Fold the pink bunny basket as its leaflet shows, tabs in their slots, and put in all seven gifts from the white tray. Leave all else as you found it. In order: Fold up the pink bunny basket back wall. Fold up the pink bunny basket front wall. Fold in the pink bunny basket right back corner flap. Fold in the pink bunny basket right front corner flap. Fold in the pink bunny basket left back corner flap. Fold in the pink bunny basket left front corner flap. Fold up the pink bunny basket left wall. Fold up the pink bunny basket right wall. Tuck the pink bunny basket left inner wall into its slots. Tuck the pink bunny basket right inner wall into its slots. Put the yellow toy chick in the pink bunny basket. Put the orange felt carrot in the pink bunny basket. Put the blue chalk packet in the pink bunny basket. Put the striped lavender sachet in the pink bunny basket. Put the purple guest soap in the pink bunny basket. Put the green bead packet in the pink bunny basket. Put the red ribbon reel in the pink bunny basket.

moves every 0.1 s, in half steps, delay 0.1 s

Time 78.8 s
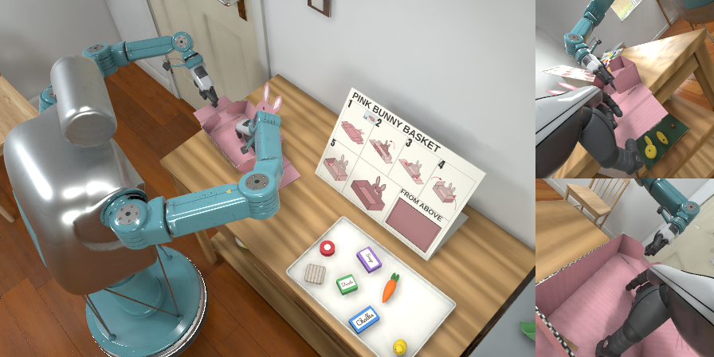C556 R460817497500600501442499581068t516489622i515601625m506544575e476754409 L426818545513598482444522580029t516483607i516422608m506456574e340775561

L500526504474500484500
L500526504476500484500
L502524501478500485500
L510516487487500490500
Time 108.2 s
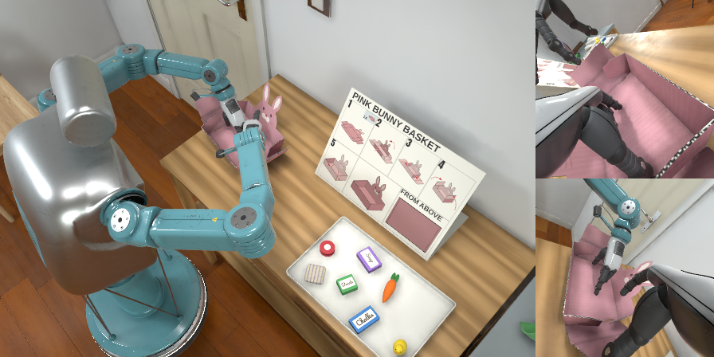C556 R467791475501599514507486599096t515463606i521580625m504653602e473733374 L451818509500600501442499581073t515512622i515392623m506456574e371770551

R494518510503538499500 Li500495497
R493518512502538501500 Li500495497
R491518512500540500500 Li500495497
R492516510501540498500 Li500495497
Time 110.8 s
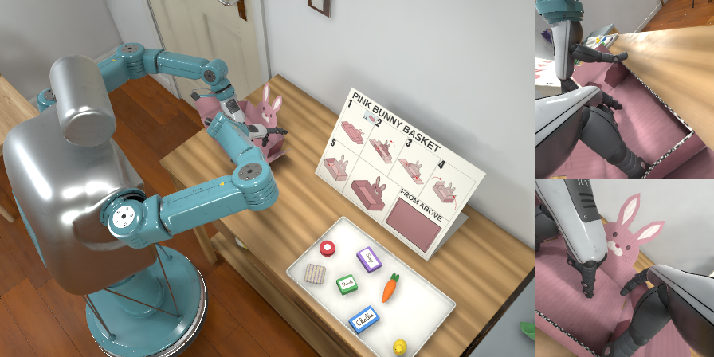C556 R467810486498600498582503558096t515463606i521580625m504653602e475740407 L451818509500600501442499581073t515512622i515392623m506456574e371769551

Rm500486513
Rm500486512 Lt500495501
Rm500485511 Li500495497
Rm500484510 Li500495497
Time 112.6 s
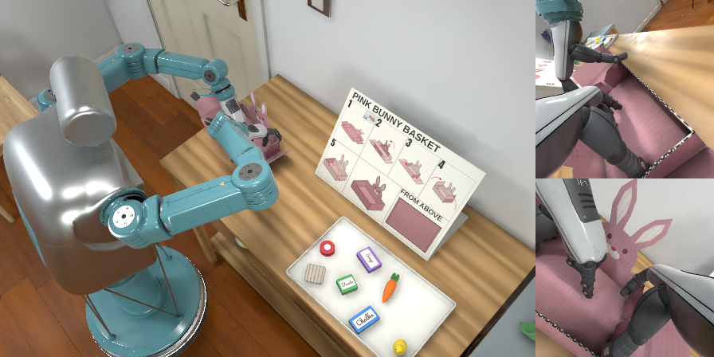C556 R467810486498600498582503558096t515462606i521580625m504626620e475740407 L451818509500600501442499582073t515512622i515392623m506456574e371769551

Rm500494505
Rm500493505
hold
Rm500492502
hold
Li501495497
Li501495497
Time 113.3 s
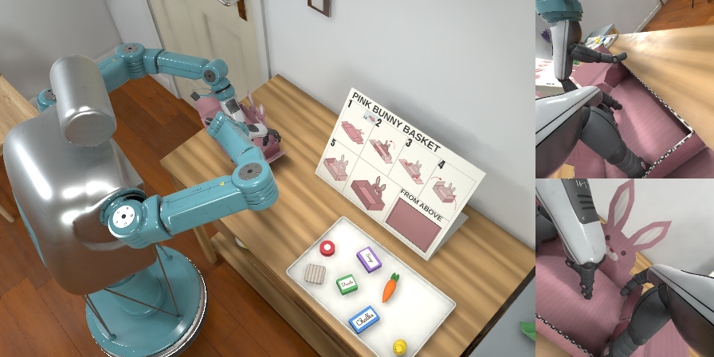C556 R467810486498600499582502558096t515462606i521580625m504622623e475740407 L451818509500600501442499582073t515512622i515392623m506456574e371769551

R500508500
R500510500 Li500495497
R500514500 Li500495497
Rm500503498 Li500495497
R500514500m500505497 Li500495497
R500514500m501505497
Rm501502499
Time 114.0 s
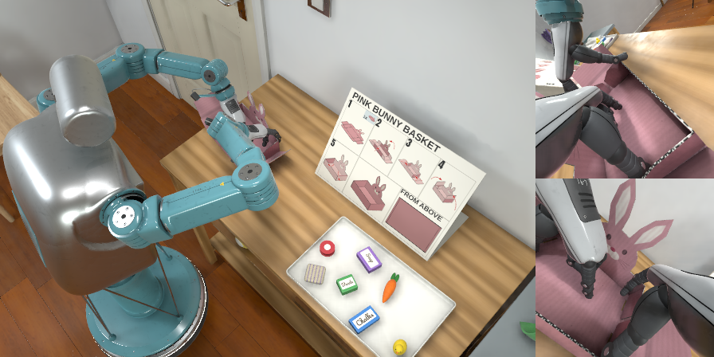C556 R467810486498600498582503558096t515462605i521580625m504625621e475741407 L451818509500600501442499581073t515512622i515392623m506456574e371769551

Rm501498501 Li501495497
Rm501493504 Lt500494502
R502512501m500490506
R502514501m500489506
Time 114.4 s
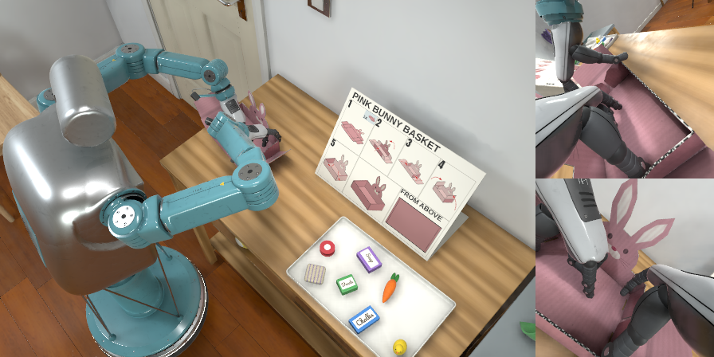C556 R467810486497600498582504558096t515462605i521580625m505626620e475741407 L451818509500600501442499581073t515512622i515392623m506456574e371769551

Rm499489505 Li500495497
Rm499489504 Lt500494501
R501516498
Rm499491502
hold
Li501495497
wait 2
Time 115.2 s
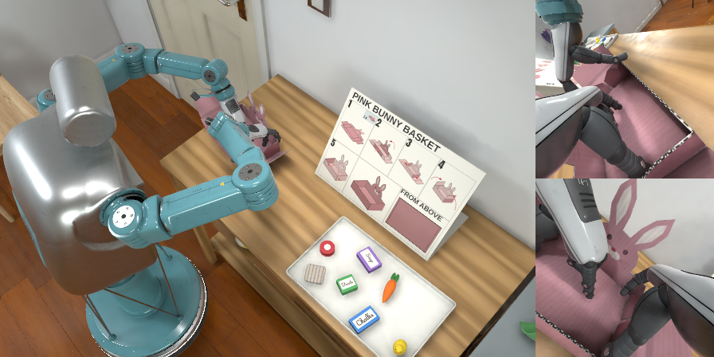C556 R467810486497600498581504558096t515462605i521580625m503622622e475741407 L451818509500600501442499581073t515512622i515392623m506456574e371769551

R501516498
hold
Li500495497
Li500495497
Li500495497
Li500495497
Li500495497
Li500495497
Li501495497
Li501496497
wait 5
Li500495497
Li500495497
Li500495497
Lt501495501
hold
hold
hold
hold
Li501496497
hold
hold
hold
hold
Li500495497
Li500495497
Li500495497
Li500495497
Li500495497
Li500495497
Li500495497
Li500495497
Li500496497
hold
hold
hold
hold
Li501495497
Li501495497
Li501495497
hold
Li500495497
Li500495497
Li500495497
Li500495497
Li500495497
Li500495497
hold
hold
Li501495497
Li501496497
hold
hold
L500514500t500494502i500497498
L501486498t500484504i500506502
L503454499t500479503i500512502
L504426500t500485501i500512502
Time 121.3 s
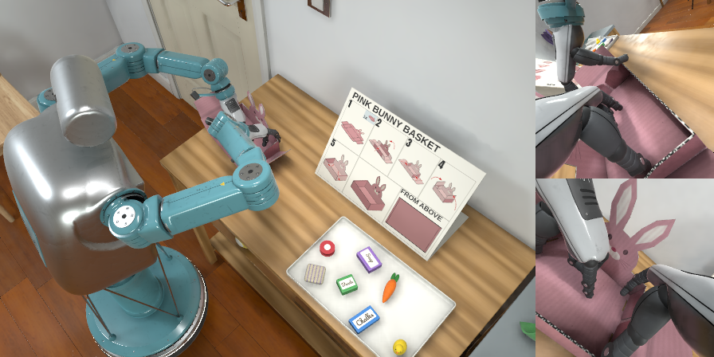C556 R467810487497600498581504558096t515462605i521580625m503622622e475741407 L451815509500600500442500582061t515503625i515397625m506456574e371768551

L502420501t500492499i500511500
L496426509496502499500t500494499i500510499
L490434520493502497500t500492500i500511500
R501516498 L480450535490500494500t500490500i500512500e465482523
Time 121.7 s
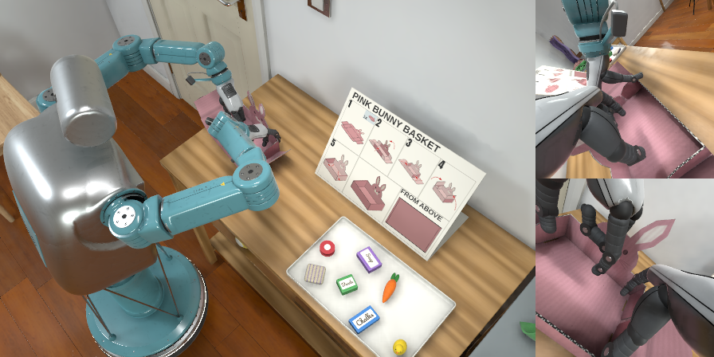C556 R467810486497600498581504558096t515462605i521580625m503622622e475741407 L450799510501600499443502582040t515490624i515413625m506456574e372762552

L469462546488500491500t500490500i500513500
L464470555487500490500t500501500i500504500
L463476556485500490500t501490498i501512498m500500498
L463480556483500489500t500501500i500502500m500501500
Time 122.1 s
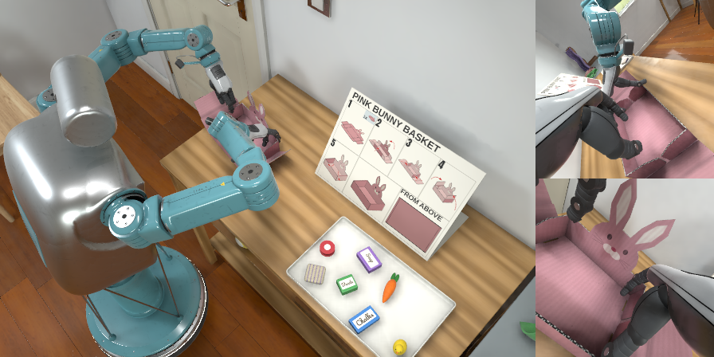C556 R467810487497600498581504558096t515462605i521580625m503622622e475741407 L444790519508599490443513581027t515482625i515424625m506456574e362760558

L460482558483500489500t500497500i500503500m500500501
L460490559485500490500t500494499i500507499m501500500
L460496559485500490500t501481495i502519495m500500497
L460504559483500489500t500498500i500501500m500499500e450516508
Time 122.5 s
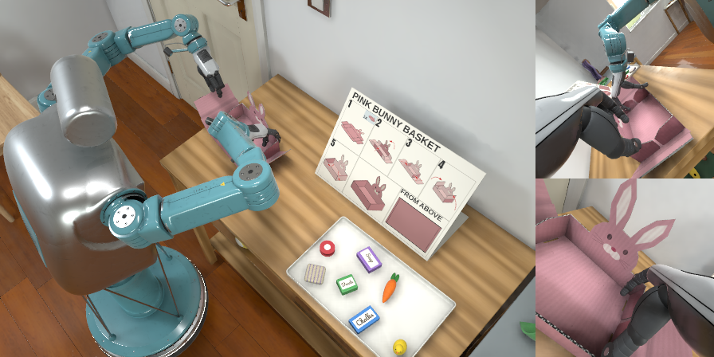C556 R467810487497600498581504558096t515462605i521580625m503622622e475741407 L436787531516596478445527579016t516475624i516432624m507457574e350764561

L459510561481500488500t499506502i499492502m500500501e450514506
L459516561481500488500m500500502
L460524558483500489500
L465538551485500490500t500502500
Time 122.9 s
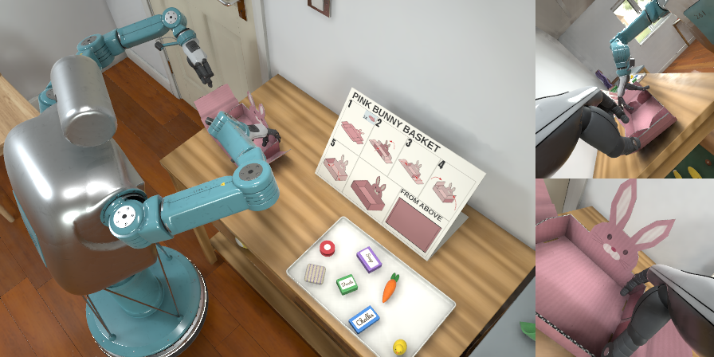C556 R467810487497600498581504558096t515462605i521580625m503622622e475741407 L427789543525590465448543574019t515477625i516429625m506457574e339767563

L473554543485500490500
L487568523485500490500
L503572499485502490500
L523548468
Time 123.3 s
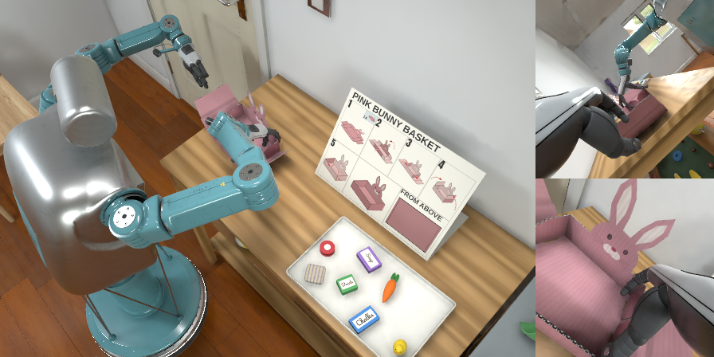C556 R467810487497600498581504558096t515462605i521580625m503622622e475741407 L422800550532583455452555568020t515478624i515429625m506457574e334774561

L539518444e515512495
L546500436e519502496
L545498438e523506496
L545504440e526510493
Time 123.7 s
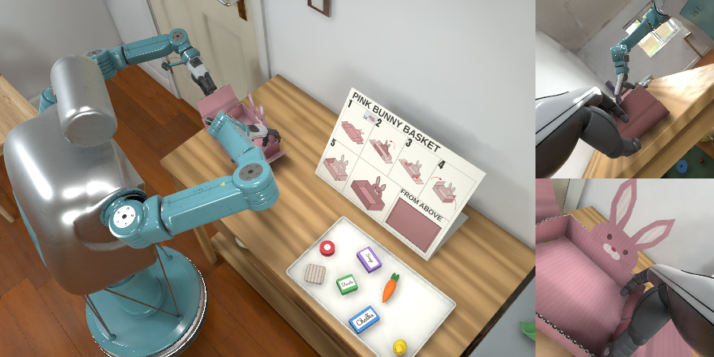C556 R467810487497600498581504558096t515462605i521580625m503621622e475741407 L430804538533582453454557567020t515478624i515429625m506457574e338779560

L543506439e526510493
L540504447e526506493
L534502455503498503500
L528504461508500507500i499495501
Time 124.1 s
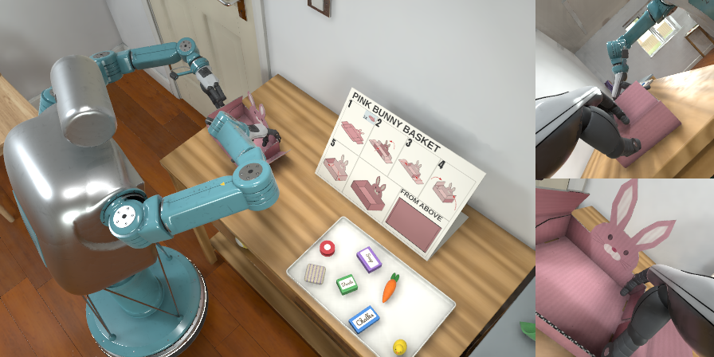C556 R467810486497600498581504558096t514462605i521580625m502621622e475741407 L438804527533582454453557567017t515478624i516435624m506457574e344780558

L525506464513500510500i498489502
L517508479522500515500i499493501
L510508487529500520500
L507510492532500523500
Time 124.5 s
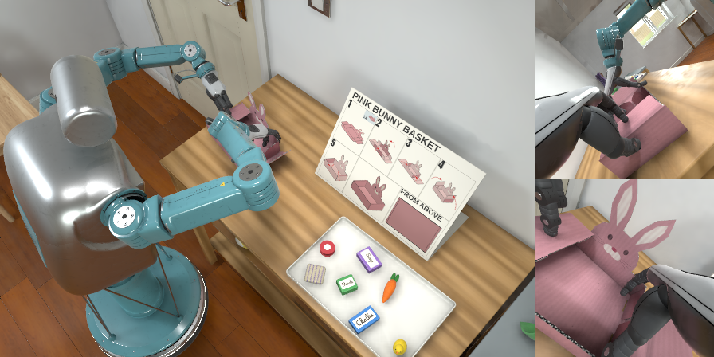C556 R467810486497600498582504558096t515462605i521580625m502621622e475741407 L442805521525590464449544574022t515478624i515426626m506457574e349777558

L507514494532500523500
L507518494530500522500i500501500
L506518496529500520500
L505512498518500514500i500502500e522474498
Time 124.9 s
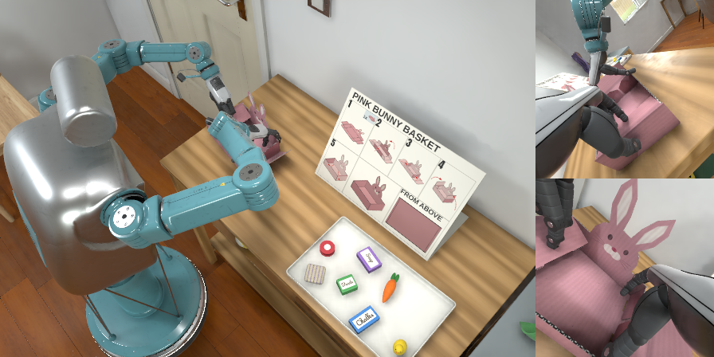C556 R467810486497600498582504558096t515462605i521580625m502621622e475741407 L443808520510598485444518581022t515478624i515426626m506457574e356770559

Li500502500
Li500502500
hold
R501514498 L499502502502500501500t500497500
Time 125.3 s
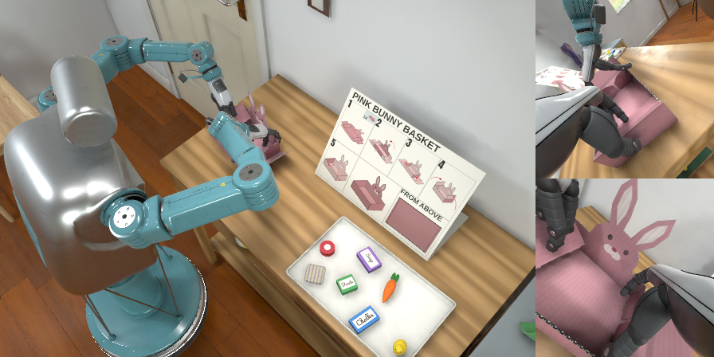C556 R467810486497600498582504558096t515462605i521580625m502621622e475741407 L443809520506599491443511581021t515478624i515427626m506457574e359766558

L498506506505500504500t500495500
L495512509510500508500
L496512509512500509500t500496500
L498508506512500507500t500496500
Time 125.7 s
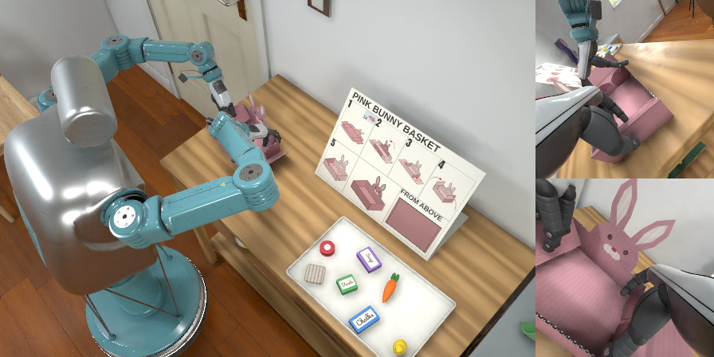C556 R467810486497600498581504558096t515462605i521580625m503621622e475741407 L442810522503600496443505582017t515474624i515426626m506457574e359766558

L498508506509500505500t500496500
L498506506t500496500
L498506506t500496500
L498504506
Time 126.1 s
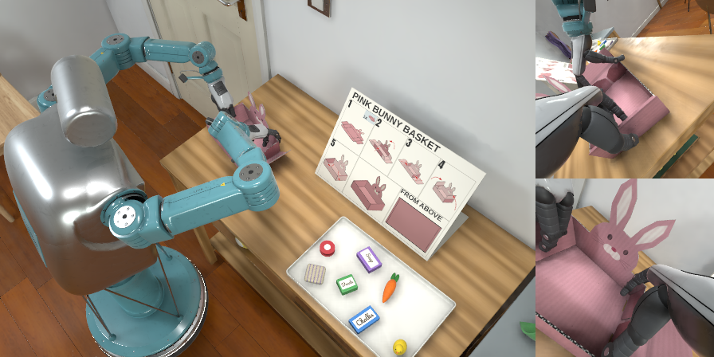C556 R467810486497600498581504558096t515462605i521580625m503621622e475741407 L441811523500600500443499582013t515469624i515426626m506457574e360764558

L499504504t500496500
Lt500496500
Lt500496500
L499506502t500496500
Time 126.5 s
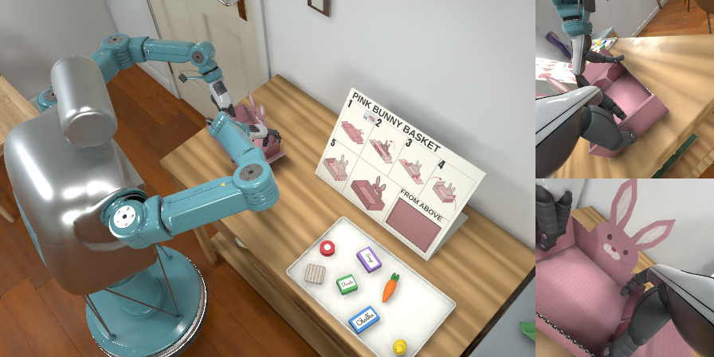C556 R467810486497600498581504558096t515462605i521580625m503621622e475741407 L441811523500600501443500582008t515465624i515426626m506456574e360764558

Lt499496500
Lt499496500
R500514500 Lt500495498i501509498
Lt501494497i501510498m500500499
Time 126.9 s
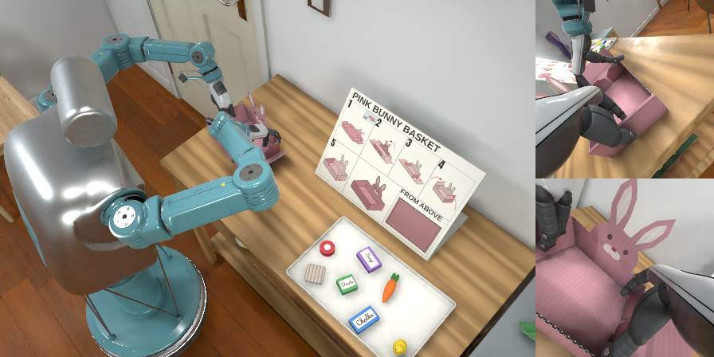C556 R467810486497600498581504558096t515462605i521580625m503621622e475741407 L441811523500600501443500582006t515462625i515426626m506456574e360764558

Lt501492497i501513498m500500498
Lt501490497m500500497
Lt501489497
Lt501489496i501508498m500500498
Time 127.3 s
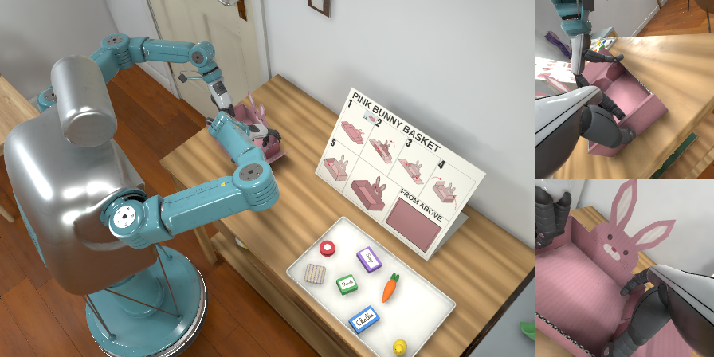C556 R467810486497600498581504558096t515462605i521580625m503621622e475741407 L441811523500600501443499582000t515460624i515433625m506456571e360764558

L502502501t502488496i502510498m500500498
Lt502488495i502511497
Lt502487495i502512497
Lt502486494i501513496m500500499
hold
Lt502484494i502515496m500500499
L502502501495500496500t502483493i502515496m500500499
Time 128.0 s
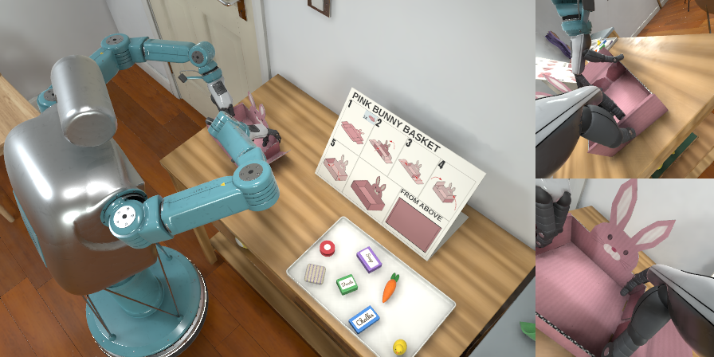C556 R467810486497600498581504558096t515462605i521580625m503621622e475741407 L441812523500600500443500582000t515459623i515434625m507456568e360765558

L499502502483500489500t503482492i503516495m500500499
L499502504472500483500t503480492i502517495m500500499
L499502504469500479500
L499502504468500477500t503479491i502519494m500500499
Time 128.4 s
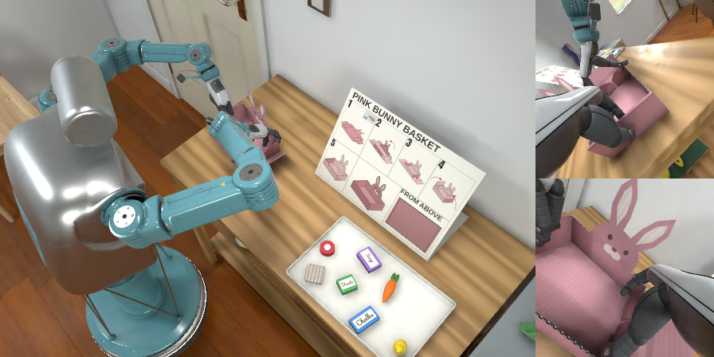C556 R467810486497600498582504558096t515462605i521580625m502621622e475741407 L440812524509599487443516581000t515458623i515434625m507456567e356768559

L499502502468500477500i503520493m500500499
L499502502470500478500t504478490i504521493m500499498
L502502501477500482500e482526495
L503502499487500490500t504476489i504522492
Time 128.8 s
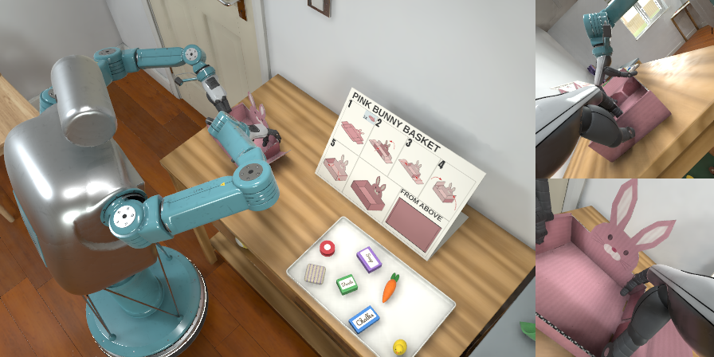C556 R467810486497600498582504558096t515462605i521580625m502621622e475741407 L440812524524591467448541575000t515458623i516434625m507456565e349777558

L504500495498500499500i503524490
L505498493512502509500t504476488i503525490m500500499
L505496491521502517500t504475488i504526489
L505498491526500521500t505474487i505527489
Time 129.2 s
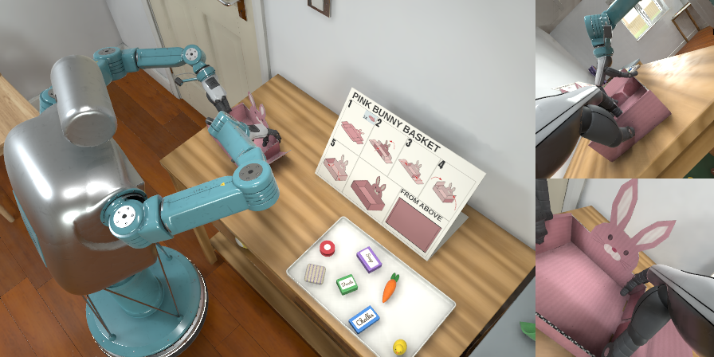C556 R467810486497600498582504558096t515462605i521580625m502621622e475741407 L440812524522593470447537576000t515457623i515434625m507455564e349777559

L505498491530500522500
L504500489532502523500t503472485i501528488m500500499
L504502491532502523500
L503502493527500519500
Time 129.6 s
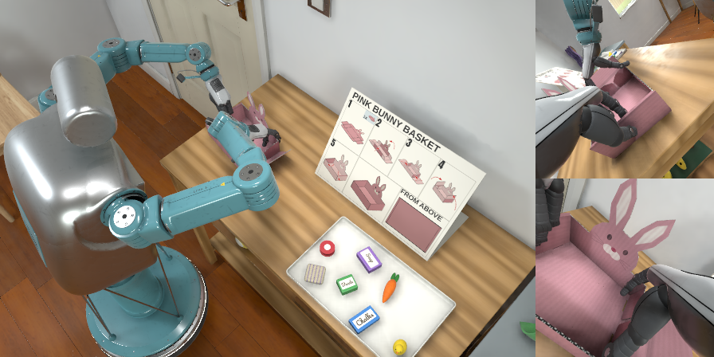C556 R467810486497600498581504558096t514462605i521580625m503621622e475741407 L441811523507599490443512581000t518459624i518436625m507455563e355769559

L505504498517500511500t504470484i503525490
L504504501
hold
hold
L500504504488498493500e483508504
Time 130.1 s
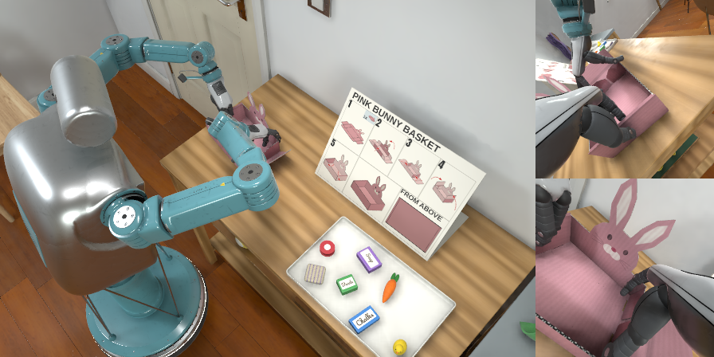C556 R467810486497600498581504558096t514462605i521580625m503621622e475741407 L441811523500600500443500582000t516460624i515437624m507455563e360765558

L500504506476498484500
L499504508470500478500
L500504506470500478500
L500504506470500478500
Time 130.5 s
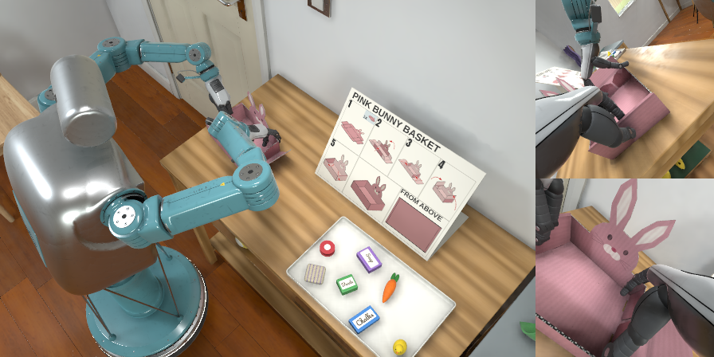C556 R467810486497600498581504558096t514462605i521580625m503621622e475741407 L440811523510598485444518581000t516459624i516436624m507455563e354769559

L500504504469500479500
L500504504471500480500
L501502503477498482500t505472486
L503500499493500495500
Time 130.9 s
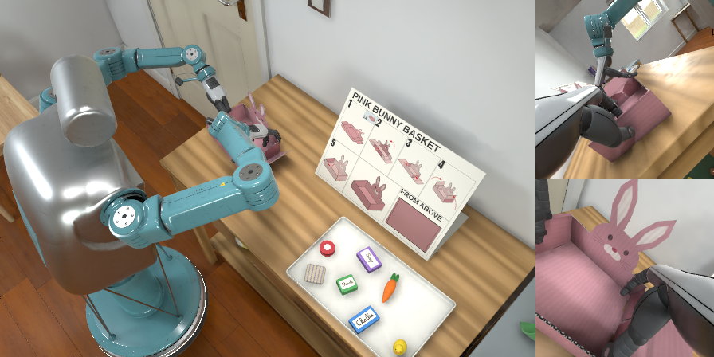C556 R467810486497600498582504558096t514462605i521580625m502621622e475741407 L440812524524591465448542574000t516457623i516435625m507455563e348778558

L504498495510500508500e509478505
L505496493512500509500
L504498495507500505500
L505498493512502509500
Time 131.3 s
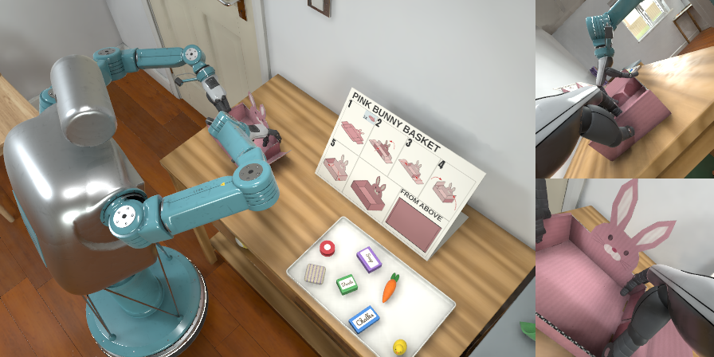C556 R468810486497600498582504558096t514462605i521580625m502621622e475741407 L440812524524591467447541575000t515456623i516436625m507455563e348777559

L505498491523502518500
L506498490530500522500
L505498491532500523500
L505500491532500523500t506472485
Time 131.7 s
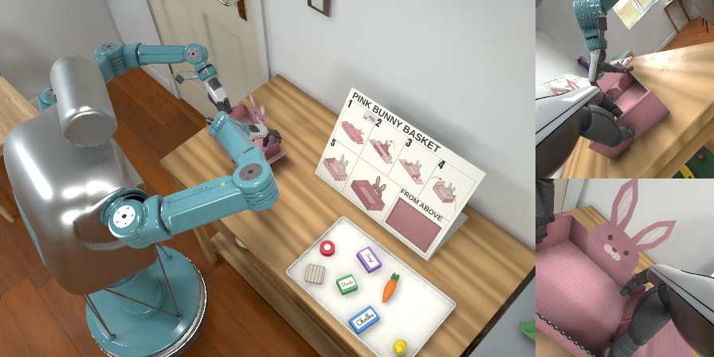C556 R467810486497600498582504558096t514462605i521580625m502621622e475741407 L440812524514597480444524579000t515457623i516437625m507455563e353771559

L505502493531500521500
L504502495520500514500
hold
Lt506470484i504522491
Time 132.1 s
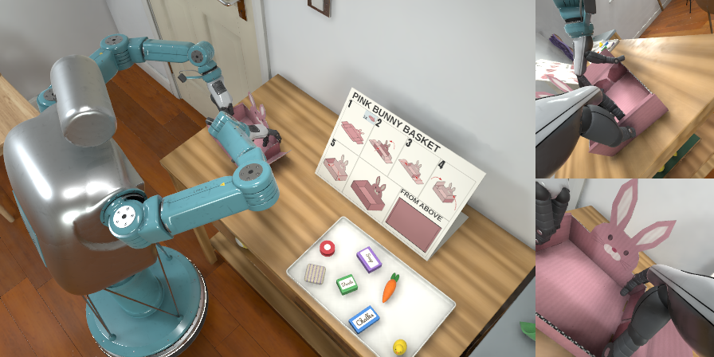C556 R467810486497600498582504558096t514462605i521580625m502621622e475741407 L441811523501600500443501582000t516458624i516438624m507455563e359765558

hold
L500504500498500499500
L498504499488500493500e485508505
L496504500476502484500
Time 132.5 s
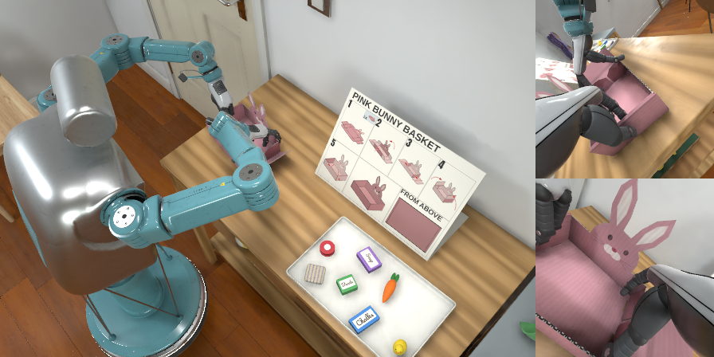C556 R467810486497600498582504558096t514462605i521580625m502621622e475741407 L441811523501600499442501582000t518458624i519438624m507455563e359765558

L497504503471502480500
L497504503469500479500
L497504501469500479500
L497504501468500477500
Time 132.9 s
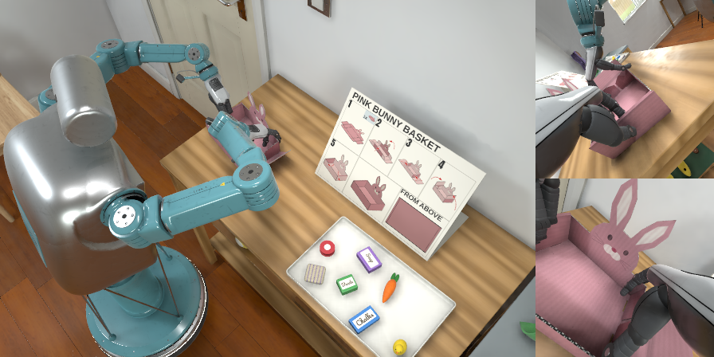C556 R467810486497600498581504558096t514462605i521580625m502621622e475741407 L441811524514597480444524579000t518458623i519437624m507455563e353771559

L499504502471500480500
L500502500476500484500
L502500494493502495500t504474486i501524489
L505498493510502506500
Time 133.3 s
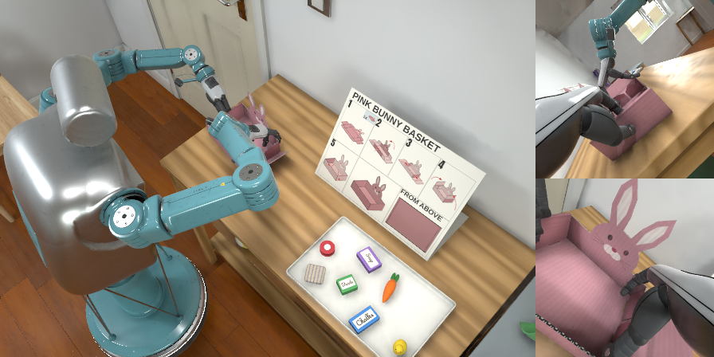C556 R467810486497600498581504558096t514462605i521580625m502621622e475741407 L440812524527589462449546572000t518455623i519438624m507455563e347779558

L505496491512502509500
L503498493506502507500i495522489e507482505
L502498490512502509500
L504498489523502518500
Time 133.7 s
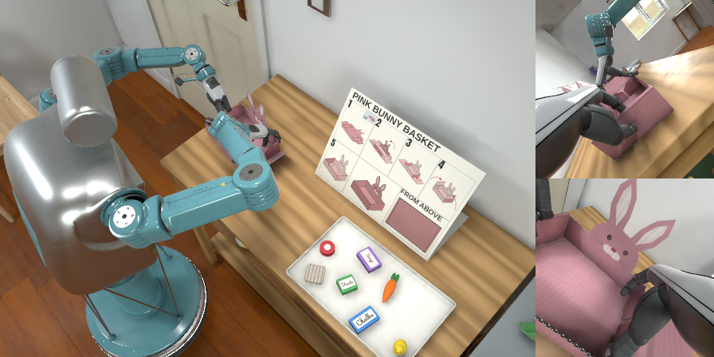C556 R467810486497600498581504558096t513462605i521580625m503621622e475741407 L440812524523592468447539575000t522456623i526440624m507455563e349776559

L506498490530502522500
L506498490530500522500
L506500490530500522500t502473485i496521490
L505500491531500521500
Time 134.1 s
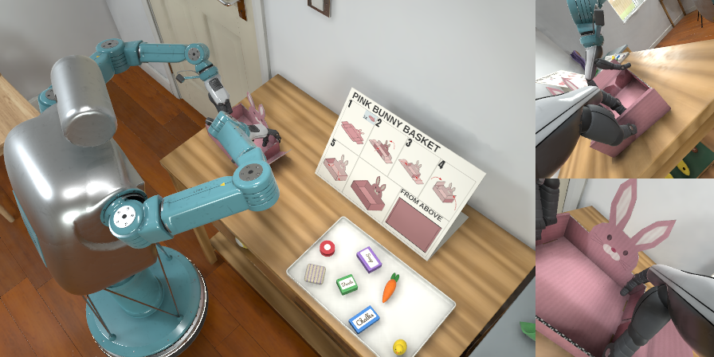C556 R467810486497600498581504558096t513462605i521580625m503621622e475741407 L440812524510599486443517581000t521456623i523441623m507455563e354769559

L505500493520502514500t503473485
Li491521490
L499502497
Lt501470483i493520490
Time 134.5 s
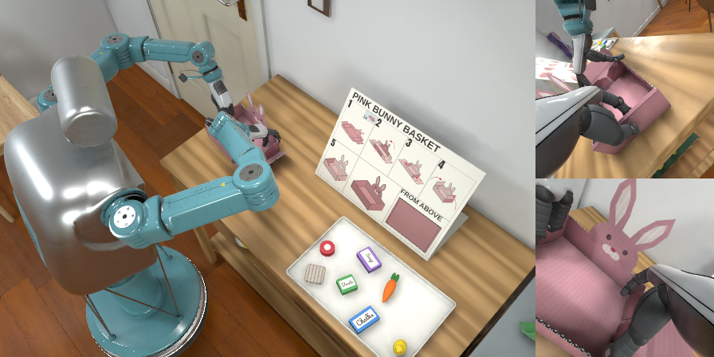C556 R467810486497600498581504558096t513462605i521580625m503621622e475741407 L441811524500600500442500582000t523458623i527443623m507455563e360764558

L503504499t504475487i498515494
L503508499t505480490i498509497
L503514499t505484493i497505499
L504520500t504486494i498503499
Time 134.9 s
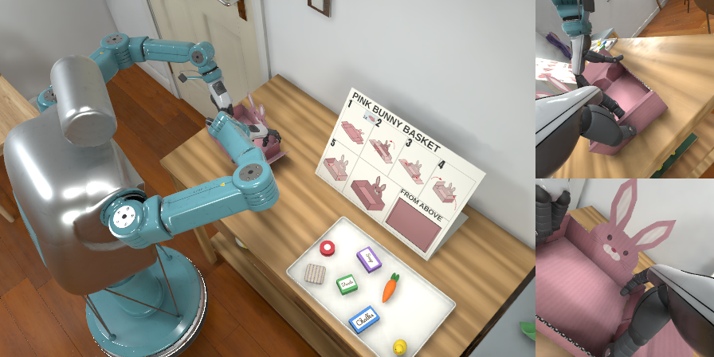C556 R467810486497600498581504558096t513462605i521580625m502621622e475741407 L440812523500600500443500582000t519457623i518441623m507455563e360764558

L503524497t502489496i499501500
R500516500 L503528497t497492497i501504499
L503530497t497492497i501503499e503504499
L501530498t497492497i501502499
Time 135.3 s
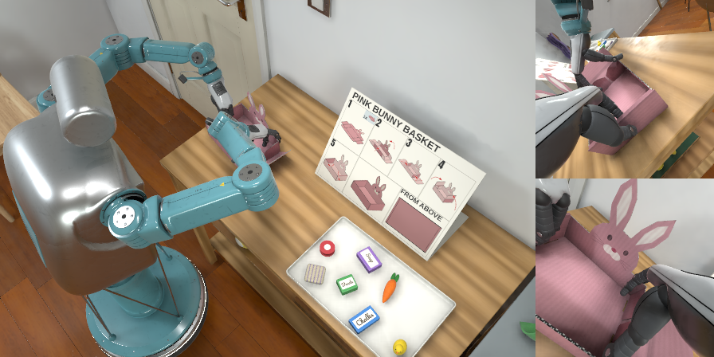C556 R467810486497600498581504558096t513462605i521580625m502621622e475741407 L441812523501600500443501582000t520458623i516441624m507455561e360765558

Lt497492497
L500528500i500499500
hold
hold
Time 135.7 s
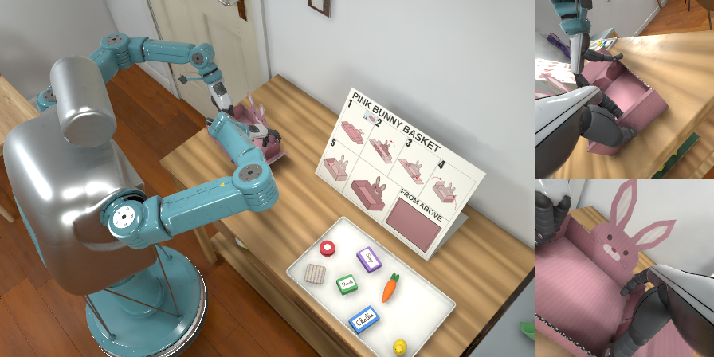C556 R467810486497600498581504558096t513462605i521580625m502622622e475741407 L441813523502600500443501582000t519460624i517441623m507455559e360764558

L500532500t498492497
L500536500t498493498i500499501
L500540500t498493498
L497540501t498493498i500499500
